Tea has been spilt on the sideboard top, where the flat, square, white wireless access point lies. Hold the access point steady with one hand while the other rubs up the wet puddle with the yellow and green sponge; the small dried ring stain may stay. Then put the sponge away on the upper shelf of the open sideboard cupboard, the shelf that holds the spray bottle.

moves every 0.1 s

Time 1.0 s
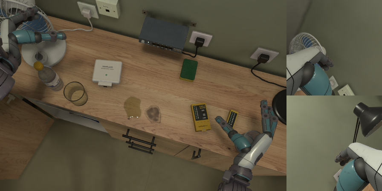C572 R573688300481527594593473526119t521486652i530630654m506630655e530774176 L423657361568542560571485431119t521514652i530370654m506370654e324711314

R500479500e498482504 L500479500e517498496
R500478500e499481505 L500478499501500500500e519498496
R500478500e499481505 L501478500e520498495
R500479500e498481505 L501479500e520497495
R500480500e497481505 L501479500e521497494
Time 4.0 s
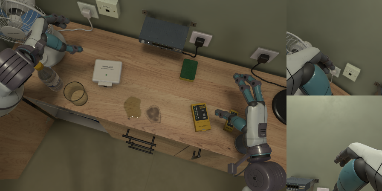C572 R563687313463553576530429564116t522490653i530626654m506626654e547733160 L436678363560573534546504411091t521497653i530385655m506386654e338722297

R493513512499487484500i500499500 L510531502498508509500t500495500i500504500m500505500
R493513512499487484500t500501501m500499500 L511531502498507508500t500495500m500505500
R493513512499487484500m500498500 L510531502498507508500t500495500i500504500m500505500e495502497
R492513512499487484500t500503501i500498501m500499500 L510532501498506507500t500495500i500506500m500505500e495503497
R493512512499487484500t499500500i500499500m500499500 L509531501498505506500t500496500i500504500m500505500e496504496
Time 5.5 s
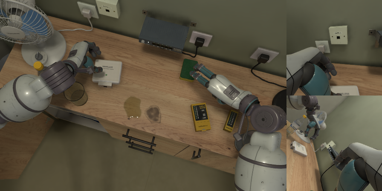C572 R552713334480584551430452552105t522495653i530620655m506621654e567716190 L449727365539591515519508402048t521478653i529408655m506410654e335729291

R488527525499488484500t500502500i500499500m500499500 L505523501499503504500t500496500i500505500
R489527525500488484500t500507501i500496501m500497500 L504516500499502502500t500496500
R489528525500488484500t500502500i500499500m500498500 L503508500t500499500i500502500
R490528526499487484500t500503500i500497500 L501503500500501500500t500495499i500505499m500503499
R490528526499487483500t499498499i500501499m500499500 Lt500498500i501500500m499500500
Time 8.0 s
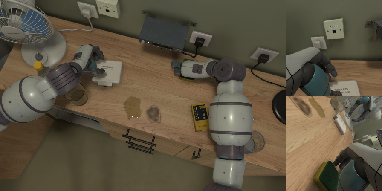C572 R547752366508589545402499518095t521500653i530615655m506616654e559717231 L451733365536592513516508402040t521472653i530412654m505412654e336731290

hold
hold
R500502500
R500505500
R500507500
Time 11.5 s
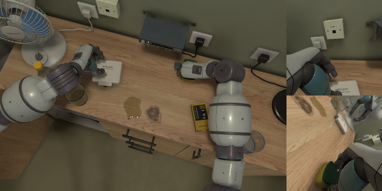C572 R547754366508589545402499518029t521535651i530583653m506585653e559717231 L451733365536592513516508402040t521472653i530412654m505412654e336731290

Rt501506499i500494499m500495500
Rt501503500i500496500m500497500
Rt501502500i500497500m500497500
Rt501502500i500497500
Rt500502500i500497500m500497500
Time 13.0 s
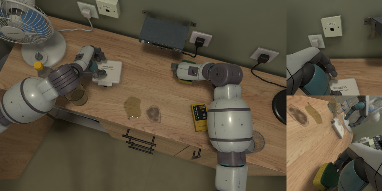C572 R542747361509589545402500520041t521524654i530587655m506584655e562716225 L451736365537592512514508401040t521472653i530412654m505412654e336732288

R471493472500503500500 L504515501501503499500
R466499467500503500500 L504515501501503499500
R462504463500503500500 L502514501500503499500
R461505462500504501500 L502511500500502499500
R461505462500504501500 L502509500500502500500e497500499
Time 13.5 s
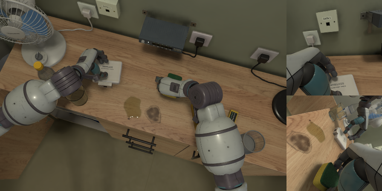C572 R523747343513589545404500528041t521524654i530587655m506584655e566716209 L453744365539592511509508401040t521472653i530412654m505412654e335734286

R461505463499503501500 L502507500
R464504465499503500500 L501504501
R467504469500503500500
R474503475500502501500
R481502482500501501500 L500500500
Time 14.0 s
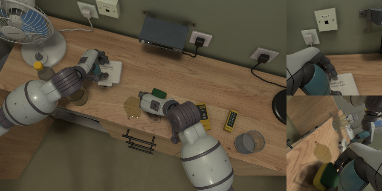C572 R507748327515589544405500532041t521524654i530587655m506584655e567716197 L454745365539592510508508401040t521472653i530412654m505412654e335734286

R490501490
R496501496
hold
R500501500
hold
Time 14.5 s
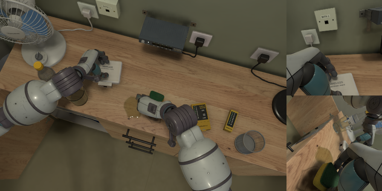C572 R505749325515589544405500532041t521524654i530587655m506584655e567716195 L454745365539592510508508401040t521472653i530412654m505412654e335734286

L499501500
L498505499
L497508499
L497509499
R500500500500501500500 L497507500
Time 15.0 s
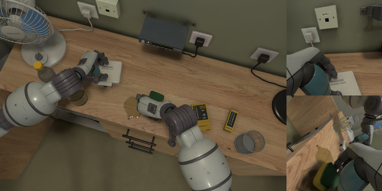C572 R505749325515589544405500532041t521524654i530587655m506584655e567716195 L453747365539592511508508401040t521472653i530412654m506412654e334735285

L498507500
R500500500 L499506500500500500500m500500501
hold
hold
L500505500
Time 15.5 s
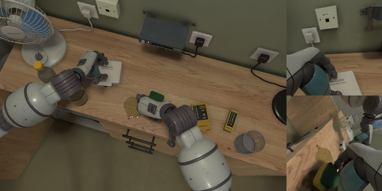C572 R505749325515589544406500533041t521524654i530587655m506584655e567716195 L452748365539591511508509401040t522472653i530412654m506412654e333735284

hold
hold
R495502502 Lt499500500m499499502
R489505504
R480508506
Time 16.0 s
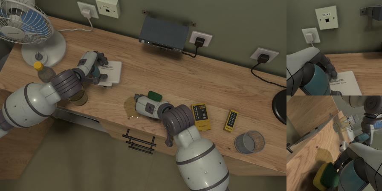C572 R502750326515589543406500533041t521524654i530587655m506584655e566717196 L452748365539591512508509401040t521472653i530412654m506412654e333735284

R473511508
R468512509 L500505500
R466511510 Lm499498501
R466507510 L500504500
R466504508e479522519
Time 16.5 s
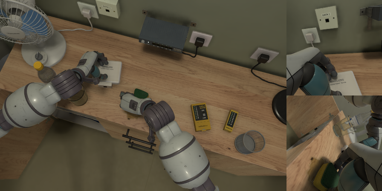C572 R488754330515589543406500533042t521524654i530587655m506584655e558728205 L452747365539592512508509401040t521472653i530412654m506412654e333735284

R466501500e481519513
R468501490e486515504
R478500480e495507492
R491501471 Lm500498502
R507500470
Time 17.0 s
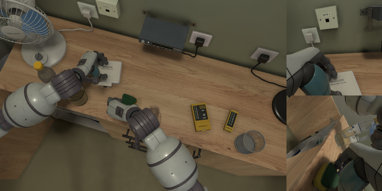C572 R475755322515589544406500533042t521523654i530587655m506584655e553733205 L452747365539591512508509401040t521472653i530412654m506412654e333736284

R520501473
R529501483 Lm499497501
R533501492
R533501505
R529501516e508489501
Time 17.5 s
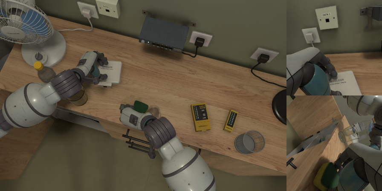C572 R489754317515589544406499533042t521524654i530587655m506584655e563722193 L452747365539591512508509401040t521472653i530412654m506411655e333736284

R518501526e498502515
R504501532
R488501531
R476501525
R469501515 Lm500498501
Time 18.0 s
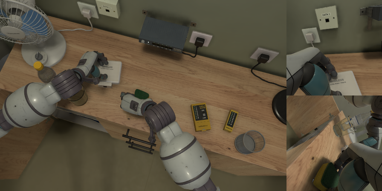C572 R487755330515589543406500533042t521523654i530587655m506584655e559727204 L452747365539592512508509401040t521472653i530412654m505411654e333736284

R466500505
R468500492
R475500480
R488501472e501502480
R503501469e510493471
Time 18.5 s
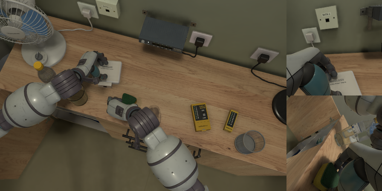C572 R475754323515589544406500533042t521524654i530587655m506584655e554732206 L452748365539592511508509401040t521472653i530412654m506411654e333735284

R517501473
R527501480
R533501491
R535502501 Lm500499502
R530501514 L500505501
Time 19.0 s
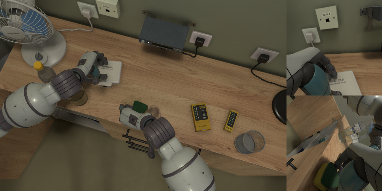C572 R489755317515589544406499533042t521524654i530587655m506584655e564721193 L452747365539591512508509401040t521472653i530412654m506411655e333736284

R521501525
R506501531e491511524
R492502531e484520530
R478501526e480523531 L501505501m499498501
R471501518e479522528
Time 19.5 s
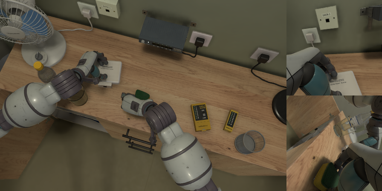C572 R487755330515589543406500533042t521523654i530587655m506584655e560726204 L452747365538592512508509401040t521472653i530412654m506412655e333736284

R467499507 L501504500
R466500496
R467493485498500501500
R469484477495500502500 Lm499498501
R468478472492500503500
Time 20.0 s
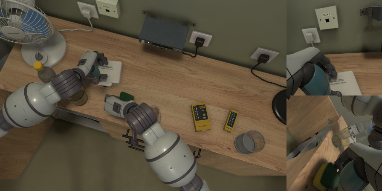C572 R472752326514590541406500533042t521524654i530587655m506584655e553733211 L452747365539592512508509401040t521472653i530412654m506412655e333736284

R463479468491500503500
R461483468491500503500
R464485471491500503500e484511515 L500504501
R471489477492500503500e485511514 Lm500498501
R478492484495500502500e488508511
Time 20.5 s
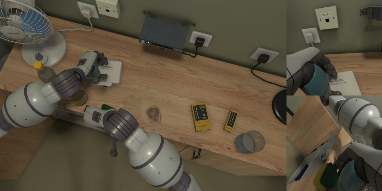C572 R453743310509596527406500533042t521524654i530587655m506584655e547737218 L452747365539592511508509401040t521472653i530412654m506412654e333735284

R487496491497500501500
R495498496
hold
hold
L500505500
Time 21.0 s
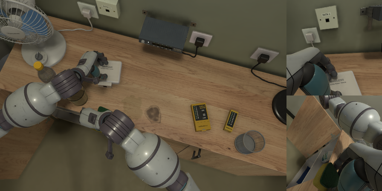C572 R451742308509596525406500533042t521524654i530587655m506584655e545738220 L452747365539592511508509401040t521472653i530412654m506412654e333736284

L500504500
hold
R500501501
hold
hold
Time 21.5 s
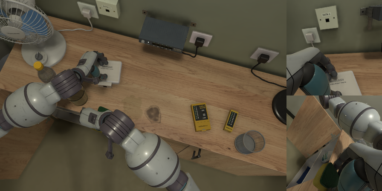C572 R451742308509596525406500533042t521524654i530587655m506584655e545738220 L452747365539592511508509401040t521472653i530412654m506411654e333736284

R499500501
R493500498501500500500 L500498500
R484500495502500500500 L500490500
R471500491503500499500 L500478500
R461501488505500498500 L499467498500500499500m500501499e500488511
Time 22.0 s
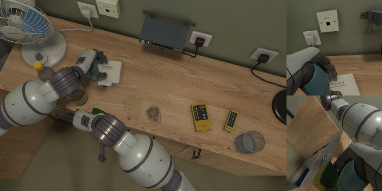C572 R443742306510596528406500533042t521524654i530587655m506584655e542741221 L452742365539592511508508401041t521472653i530412654m505410655e334735285

R452508485506501498500 L498459493500500497500m500502499e497488510
R449516485507501498500 L495456490501500496500e494490508
R450527488508501497500 L495458487501500495500e494493505
R456535492508500497500 L495465488501500496500
R464544497508500498500 L497474490501501497500
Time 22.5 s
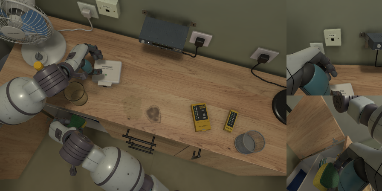C572 R419754301515591539406500535042t521524654i530587655m506584655e523753222 L450722360545588513509510401040t521472653i530412654m505412655e331730289

R472551500507500498500 L498482493501501498500
R477555502507500498500 L499491497
R480556504507500498500
R482557505507500498500
R482557505507500498500
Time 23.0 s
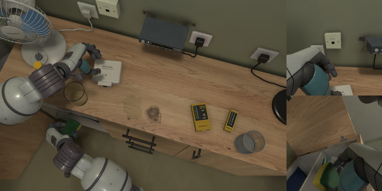C572 R408781303519585550406500535042t521524654i530587655m506584655e514760209 L450719358546588513508510401040t521472653i530412654m505412655e331729289

R482557504506500498500
R482557504506501498500
R482557505507501498500
R482558505507500498500
R485558508507500498500
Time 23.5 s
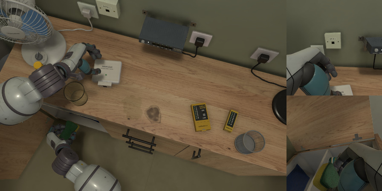C572 R398809306523578558407500536042t521524654i530587655m506584655e503766200 L450719358546588513508510401040t521472653i530412654m505412655e331729289

R488556515506502498500
R496551526506506498500
R502543537505510498500
R508535546505512497500
R510527551505512497500
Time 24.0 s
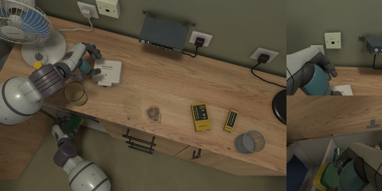C572 R398830323535571561413501549042t521524654i530587655m506584655e484770198 L450719358546588513508510401040t521472653i530412654m505412655e331729289

R512520555505512497500 L500500500
R512515556504512497500
R512512556504512497500e462498531
R511512554504511497500e464496534
R510512547504509498500e469494532
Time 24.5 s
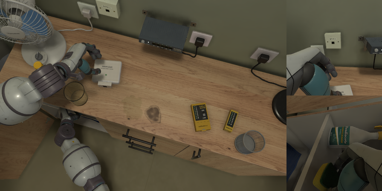C572 R403836350550564558424501565042t521524654i530587655m506584655e464771211 L450719358546588513508510401040t521472653i530412654m505412655e331729289

R508514537503507499500e481493532
R507515526e497493531
R506514518e502495525
R504509509500500500500e502497513
hold
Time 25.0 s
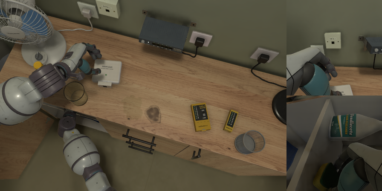C572 R406842360553562557427500568042t521524654i530587655m506584655e459768224 L450719358546588513508510401040t521472653i530412654m505412655e331729289

hold
R501500501
hold
R501502501
R500504500
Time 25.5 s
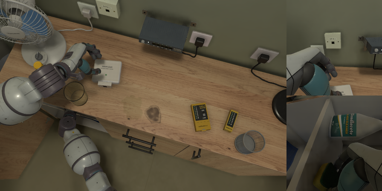C572 R406842360553563557427500568042t521524654i530587655m506584655e459768224 L450719358546588513508510401040t521472653i530412654m505412655e331729289

R500505500
R500506500e502499505
R500506500e505499507
R500506500e506498508
R499507499e504498506
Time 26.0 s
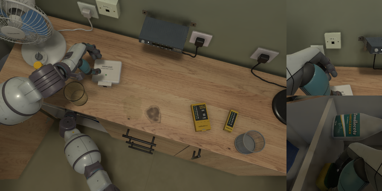C572 R406845360553563557427500568042t521524654i530587655m506584655e460767227 L450719358546588513508510401040t521472653i530412654m505412655e331729289

R500507499e501499504
R499507499e499500502
R500498500e500500499
hold
hold
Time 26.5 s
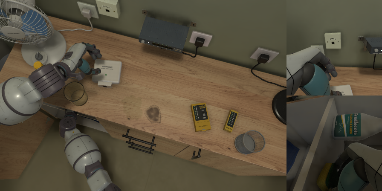C572 R406845360553563557427500568042t521524654i530587655m506584655e461767227 L450718358546588513508510401040t521472653i530412654m505412655e331729289

L500500500
hold
hold
Rt501504500i500499500m500499500
Rt501497500i500507500m500509500
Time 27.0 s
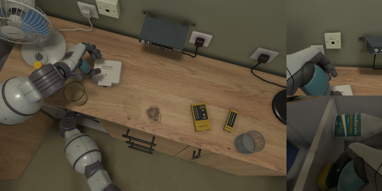C572 R406845360553563557427500568044t521523654i530588656m506586655e461767227 L450718358546588513508510401040t521472653i530412654m505412655e331729289

Rt501488500i500517500m500517500
Rt501486499i500518499m500517499
Rt501488499i500515499m500515499
Rt500494499i500506499m500508499
hold
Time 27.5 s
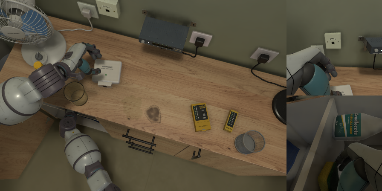C572 R406846360553563557427500568081t522507653i530609655m506608654e461767227 L450718358546588513508510401040t521472653i530412654m505412655e331729289

hold
R499497498t500501500
R497492495
R494486490
R491481485
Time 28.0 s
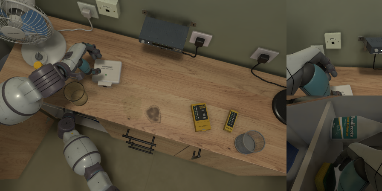C572 R405843358553563557427500568080t521508653i530608654m506608654e462767225 L450718358546588513508510401040t521472653i530412654m505412655e331729289

R490479478
R491481471499500501500
R494487463497501502500
R496491456497501503500e513507466
R496493451497500503500
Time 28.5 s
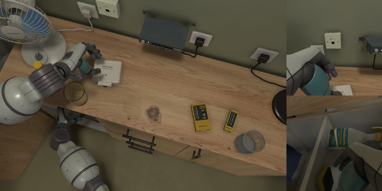C572 R400834340551567555427499568080t521508653i530608654m506608654e466770212 L450718358546588513508510401040t521472653i530412654m505412655e331729289

R495494448496500503500
R493494448496500503500
R490494449496501503500
R488495452496501503500e503500467
R487494459497500503500
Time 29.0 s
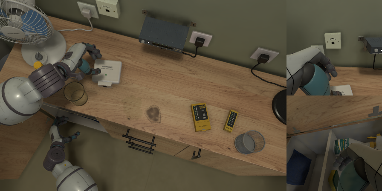C572 R395831314546573550427499568080t521508653i530608654m506608654e470772192 L450718358546588513508510401040t521472653i530412654m505412655e331729289

R489496467497500502500
R492498475
R494498485
R497499493
R499499499500500501500
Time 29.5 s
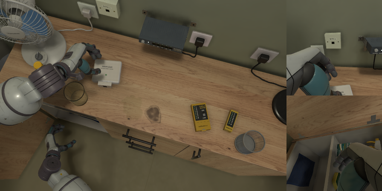C572 R392830305545575549427500568080t521508653i530608654m506608654e470771185 L450718358546588513508510401040t521472653i530412654m505412655e331729289

hold
hold
hold
hold
hold
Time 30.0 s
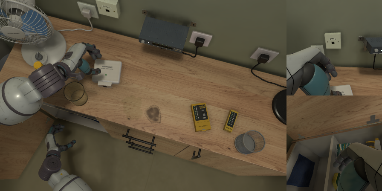C572 R392830305545575549427499568080t521508653i530608654m506608654e470771184 L450718358546588513508510401040t521472653i530412654m505412655e331729289

hold
hold
hold
hold
hold
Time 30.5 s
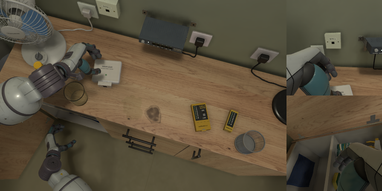C572 R392830305545575549427499568080t521508653i530608654m506608654e470771184 L450718358546588513508510401040t521472653i530412654m505412655e331729289

hold
hold
hold
